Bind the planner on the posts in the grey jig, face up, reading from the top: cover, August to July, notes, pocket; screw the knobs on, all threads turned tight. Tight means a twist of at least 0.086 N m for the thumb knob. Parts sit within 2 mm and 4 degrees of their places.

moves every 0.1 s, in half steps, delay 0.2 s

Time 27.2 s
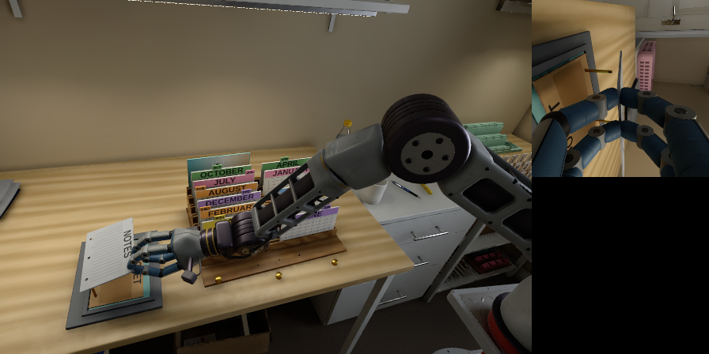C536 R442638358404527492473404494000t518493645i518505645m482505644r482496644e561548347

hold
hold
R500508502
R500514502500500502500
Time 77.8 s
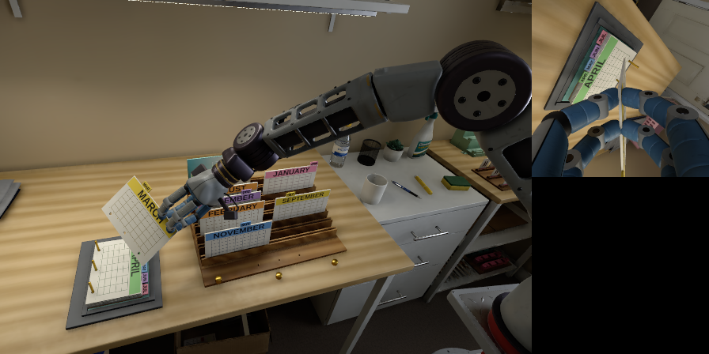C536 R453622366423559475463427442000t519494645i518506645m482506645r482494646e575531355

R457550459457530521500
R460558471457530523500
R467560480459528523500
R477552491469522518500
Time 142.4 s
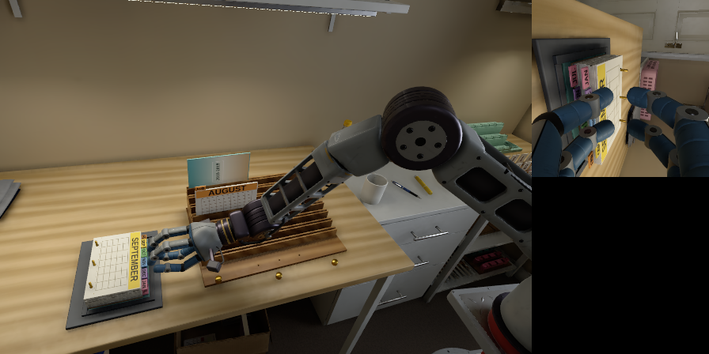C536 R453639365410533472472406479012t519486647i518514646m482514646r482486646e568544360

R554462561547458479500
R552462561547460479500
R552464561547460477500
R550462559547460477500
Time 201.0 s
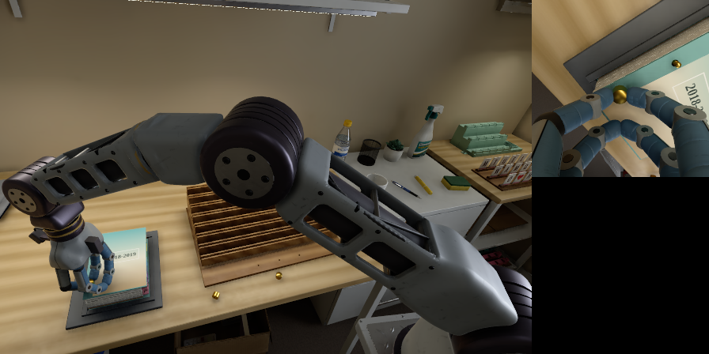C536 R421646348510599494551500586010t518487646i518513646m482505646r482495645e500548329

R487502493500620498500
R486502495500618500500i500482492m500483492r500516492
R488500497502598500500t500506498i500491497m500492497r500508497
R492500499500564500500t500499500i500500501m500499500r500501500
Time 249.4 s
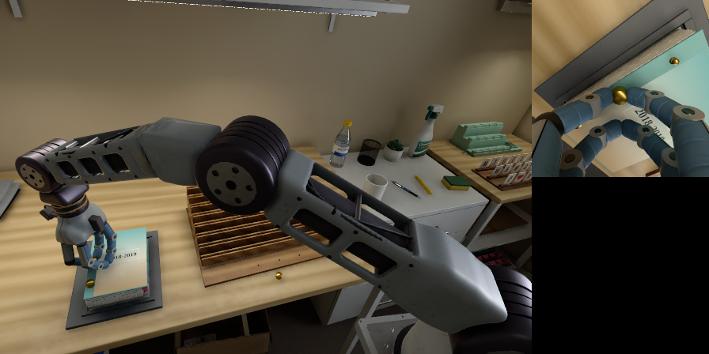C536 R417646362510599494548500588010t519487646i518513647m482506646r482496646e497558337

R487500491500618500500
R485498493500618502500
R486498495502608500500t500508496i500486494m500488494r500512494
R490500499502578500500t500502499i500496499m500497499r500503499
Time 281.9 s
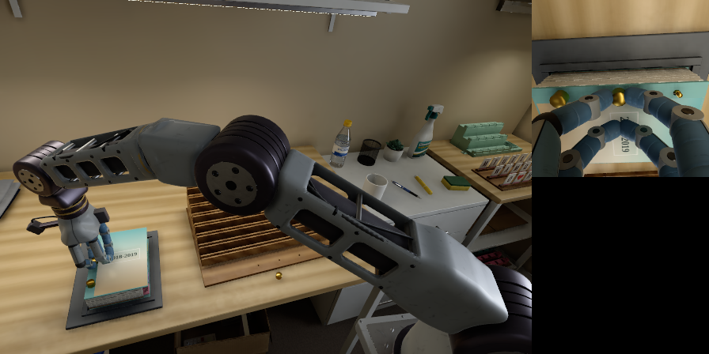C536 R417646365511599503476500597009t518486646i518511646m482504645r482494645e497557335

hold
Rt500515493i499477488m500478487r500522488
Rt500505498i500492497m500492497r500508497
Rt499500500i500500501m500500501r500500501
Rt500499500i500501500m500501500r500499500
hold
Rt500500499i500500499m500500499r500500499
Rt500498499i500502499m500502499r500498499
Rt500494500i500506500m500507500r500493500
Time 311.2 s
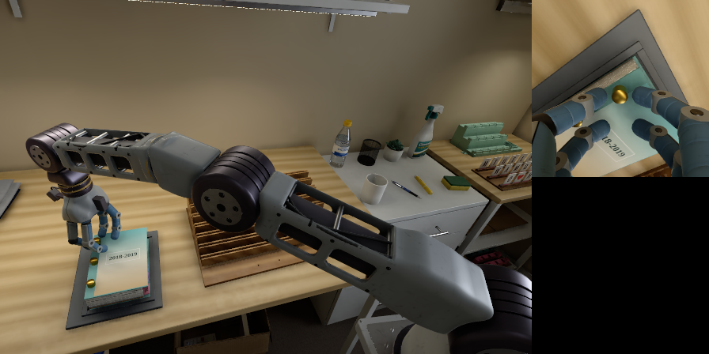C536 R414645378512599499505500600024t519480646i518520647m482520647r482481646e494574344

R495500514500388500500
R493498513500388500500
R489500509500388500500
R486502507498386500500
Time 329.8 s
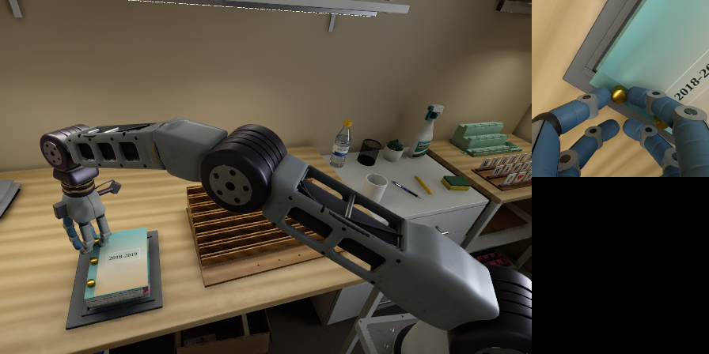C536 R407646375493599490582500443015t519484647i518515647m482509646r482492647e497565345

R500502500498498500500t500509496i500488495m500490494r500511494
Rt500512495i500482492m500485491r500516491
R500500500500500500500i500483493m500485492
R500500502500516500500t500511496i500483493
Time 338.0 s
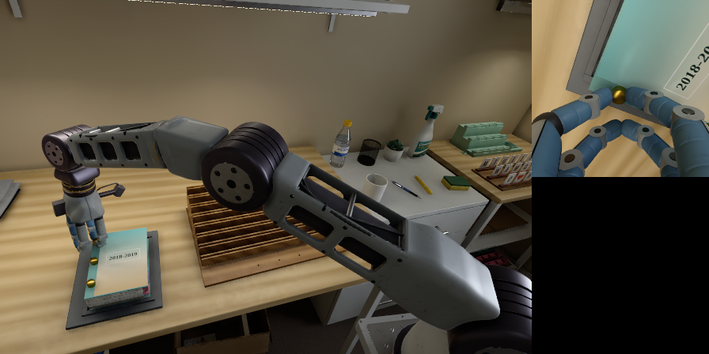C536 R406646376490599493553500415011t518486646i518512647m482506646r482495646e498563344

R501500516500612500500t500509497
R503500516500612500500
R505500514502610500500
R509500513502610498500
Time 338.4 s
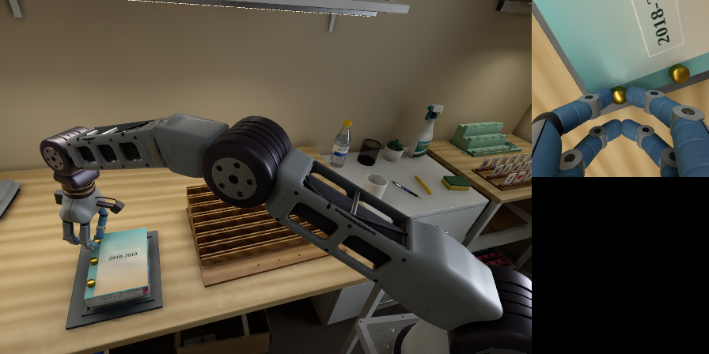C536 R406646380488599503473499404011t518486646i518513647m482506646r482495646e498561343

R513500511500612498500
R513500509502612500500
R515500507502612500500
R516500503500610500500
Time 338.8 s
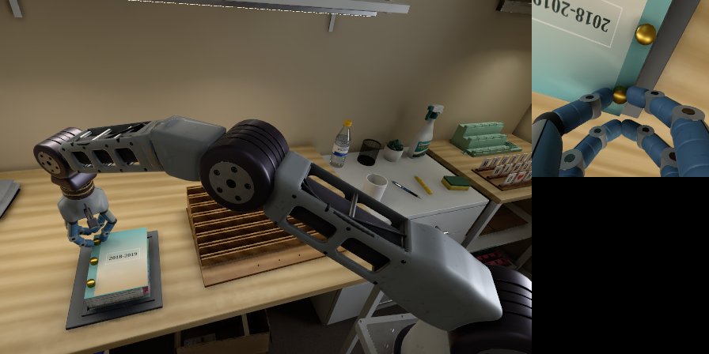C536 R408646382495599510410500456011t518487647i518513647m482506646r482495646e497563342

R516500499500610498500
R516500495502612498500
R514500493502612498500
R511500491500610500500
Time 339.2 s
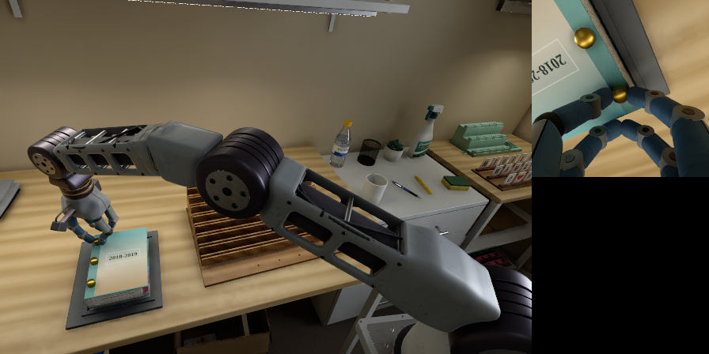C536 R411646382504599511407500537011t518486647i518513647m482506646r482495646e495567342

R509500489500610500500
R507500487500612498500
R505502486500610498500
R503502486502598500500
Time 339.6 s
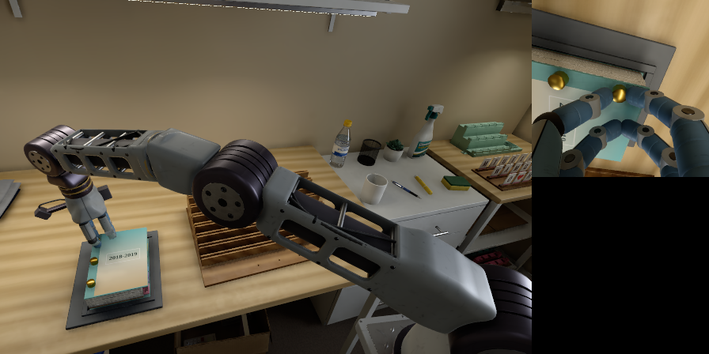C536 R413646380511599504465500594011t518486647i518513647m482506646r482495646e494574343

R501502488500584500500
R499502490500568500500
R497502492500554498500
R498502494500532498500
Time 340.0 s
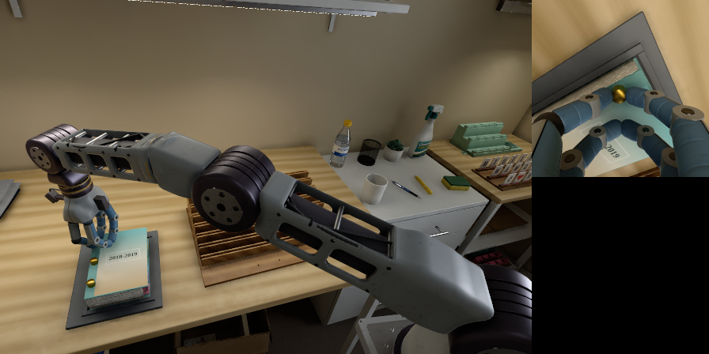C536 R414646377511599496533500594011t518486647i518512647m482506646r482495646e494574344

R500502498
hold
R500502500498500500500
hold
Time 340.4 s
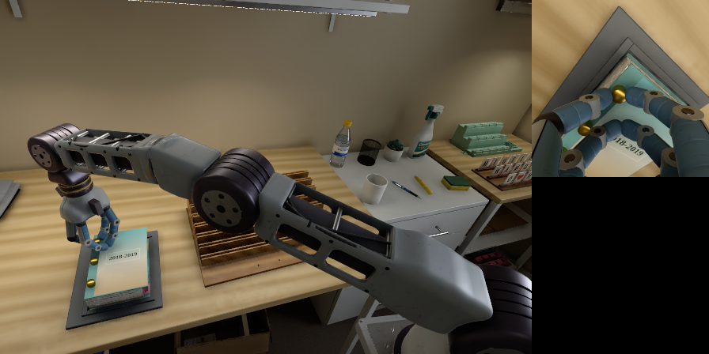C536 R413646377511599494551500586011t518486647i518512647m482506646r482495646e494575345

R500502498500500500500
hold
hold
hold
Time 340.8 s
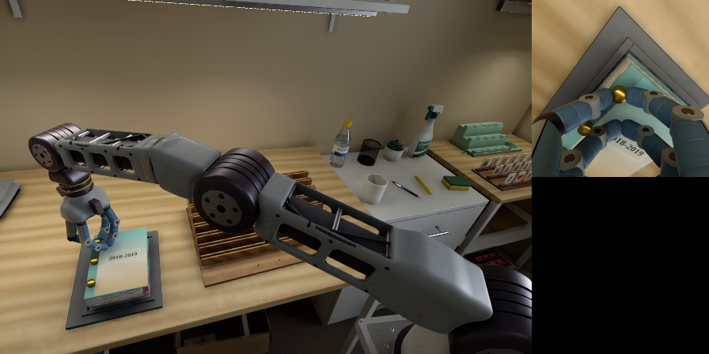C536 R413646376510599494551500586011t518486647i518512647m482506646r482495646e494575345

R500504500t501515493i499479490m500481490r500519489
Rt501522488i499469482m500472482r500528481
R500504498500502500500i499469482m500471482r500529481
R500502496500520500500i499469482
R498502496500538500500i499469482
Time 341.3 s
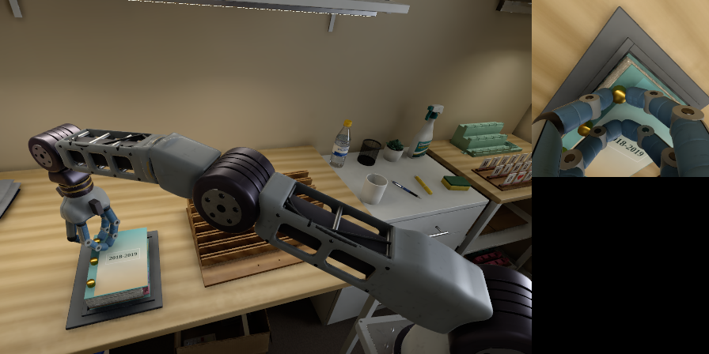C536 R413646376510599494551500586009t518487646i518512646m482506645r482496645e494575345

R496504496500544500500i499469482
R496502496500542500500
R498502496500528500500
hold
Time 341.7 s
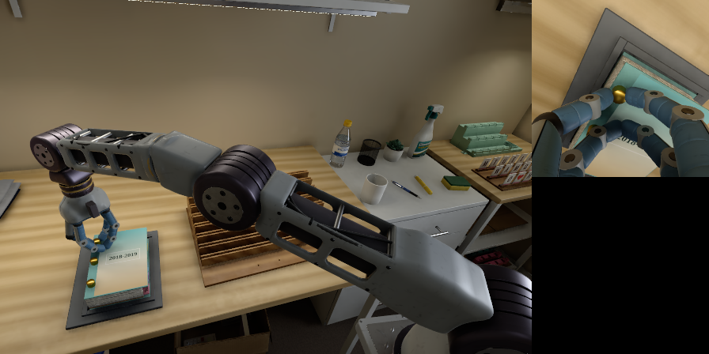C536 R413646376508599491572500570009t518487646i518512646m482506645r482496645e494574345

hold
R498502498500514500500
R498502498500530500500
R498502496498536500500
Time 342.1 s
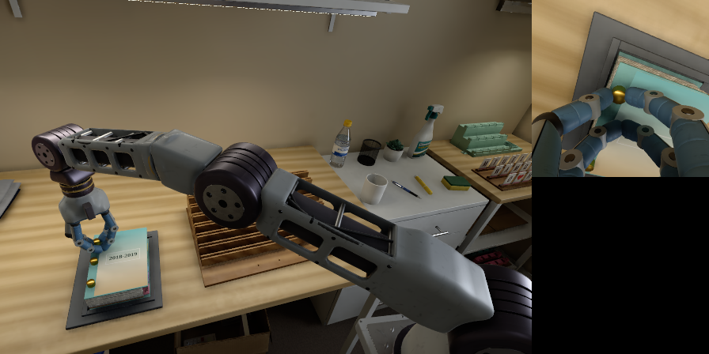C536 R412646375507599491578500563009t518486646i518512646m482506645r482496645e494573345

R498502496498532498500
R498502496500520498500
hold
hold
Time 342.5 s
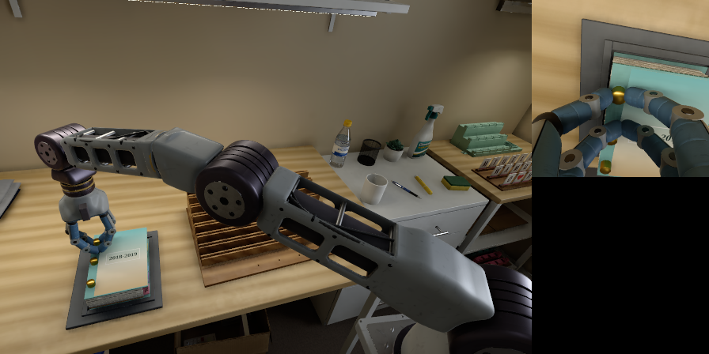C536 R412646375505599489590500543009t518486646i518511646m482506645r482496645e495573345

R500502498500512500500
R498502496500524500500
R498502496500528500500i499470483
R498502498500526500500
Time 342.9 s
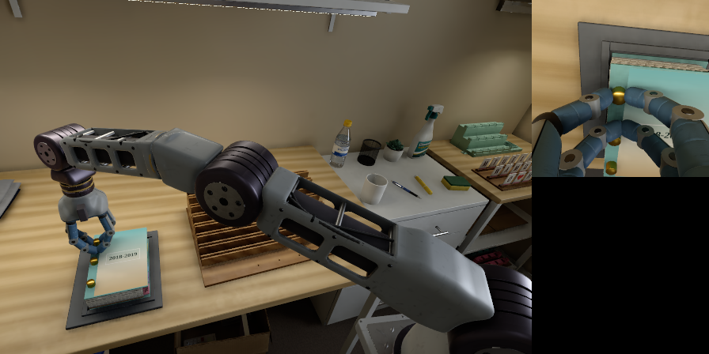C536 R411646375504599489593500536009t518486646i518511646m482506645r482496645e495572345

R498502498498516500500
hold
R500502498500502500500
hold
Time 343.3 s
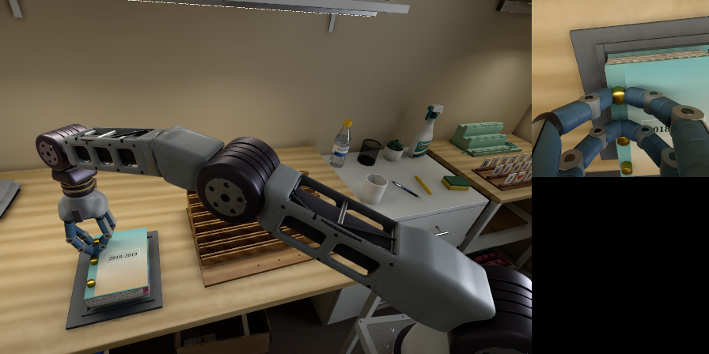C536 R411646375502599488597500522009t518486646i518511646m482506645r482496645e495571345

hold
R498502498500512500500t500522489i499470484
R498502498500524500500i499470484
R498502498500528500500i499470483
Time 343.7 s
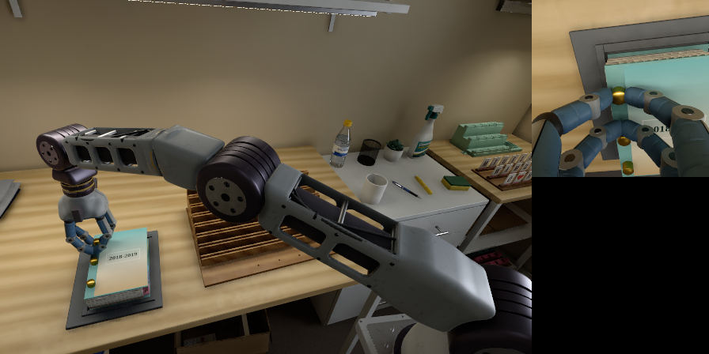C536 R411646375502599488598500521009t518486646i518511646m482506645r482496645e495570345

R498502498500526500500i499470483
R498502498500518500500i499470483
Ri498470483
Ri498470483
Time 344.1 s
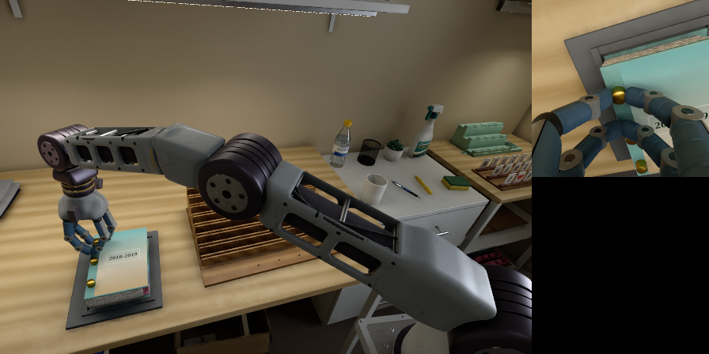C536 R410646374500599488600501501010t517486646i518511646m482506645r482496645e496569345

Ri498470483
Rt501517492i499477489m500478488r500522487
Rt500506498i499492497m500492497r500508497
Rt500499500i500500501m500500501r500499500
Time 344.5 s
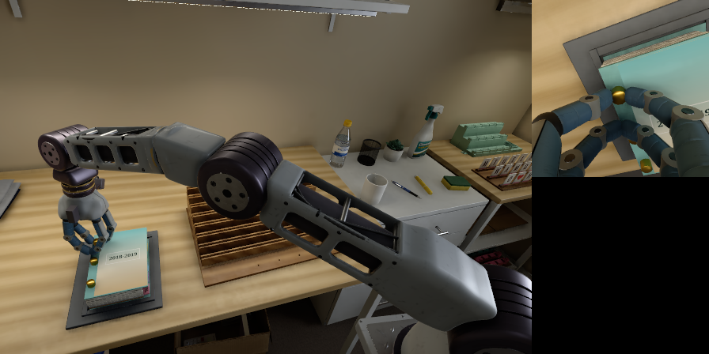C536 R410646374500599488600501501010t517486646i518511646m482506645r482496645e496569345

Ri500501500m500501500
Rr500500499
Rt500500499i500501500m500501499r500500499
Rt500498499i500503500m500502499r500498499
Rt501494500i500507500m500508500r500493500
Rt501493501i500509501m500510501r500489501
Rt501496501i500509501m500509501r500490501
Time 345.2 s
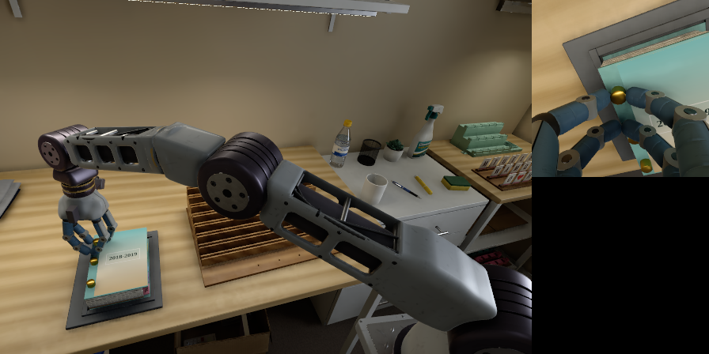C536 R410646374500599488600500500015t517482646i518513646m482509645r482493645e496569345

R500496500t501500501i500508502r500493501
R500482500t500503500i500507502
R500466500t500500499i500506501m500504500r500495500
R504450494t500495500i500504500m500507500r500493500
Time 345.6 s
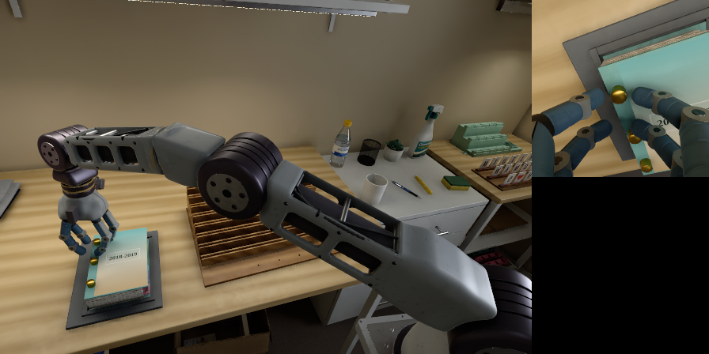C536 R410646374500599488600500501028t518478647i518522647m482519646r482482647e496568345

R511440487t500491500i500506499m500510500r500490500
R520418477t500489500i500508499m500511500r500489500
R526404470t500489500i500510500m500512500r500488500
R528398466t500489500i500511500m500512500r500488500
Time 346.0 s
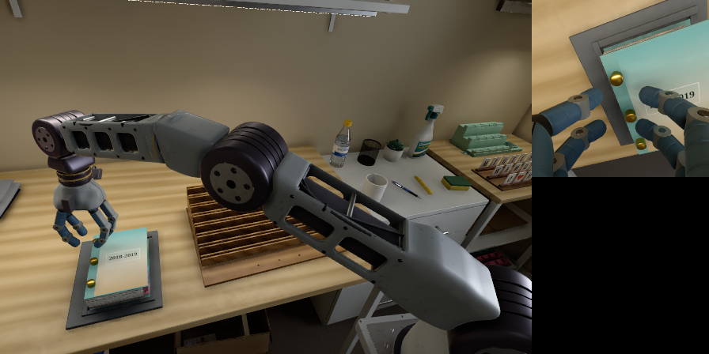C536 R412632371500599488600501501043t518470647i518530646m482528647r482472647e499557343

R526408470t500490500i500511500m500511500r500489500
R518428477i500507500r500492500
R513452483
R505478492m500502500
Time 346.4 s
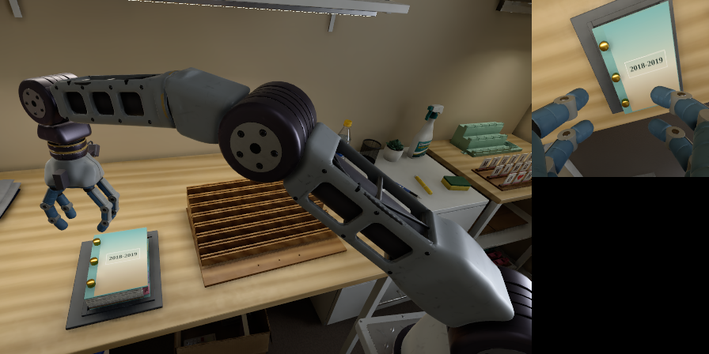C536 R417613365499599488600501501066t518459647i518541647m482540647r482460647e506542338

R502492498
hold
hold
hold
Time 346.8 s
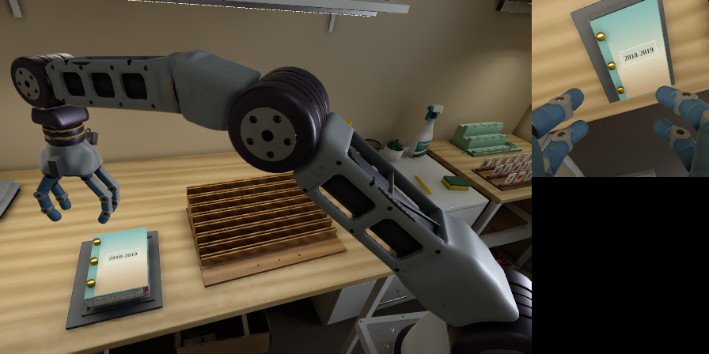C536 R418609364500599488600501501070t518457647i518543647m482543647r482457647e507540337

hold
hold
hold
hold
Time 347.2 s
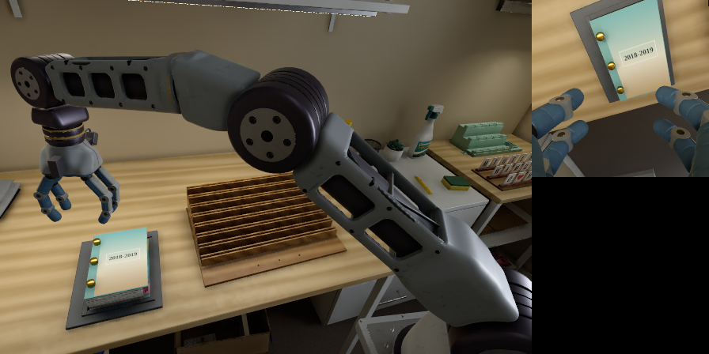C536 R418609364500599488600500501070t518457647i518543647m482543647r482457647e507541337

hold
hold
hold
hold
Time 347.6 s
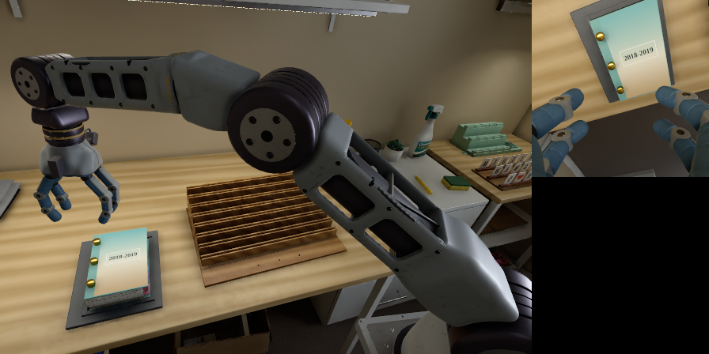C536 R418609364500599488600500501070t518457647i518543647m482543647r482457647e507541337

done
